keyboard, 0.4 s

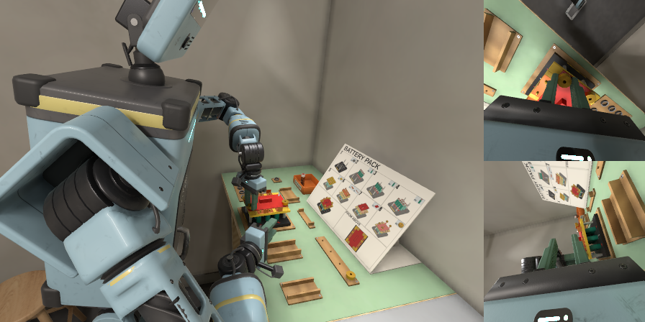R 92 501 643, 54 0 84, 0 100 0, 28. L 33 535 818, 0 100 0, -62 0 79, 25. Base. Camera 633, 0 40 92, 100 0 0

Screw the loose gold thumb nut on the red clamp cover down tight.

L> e47 x10
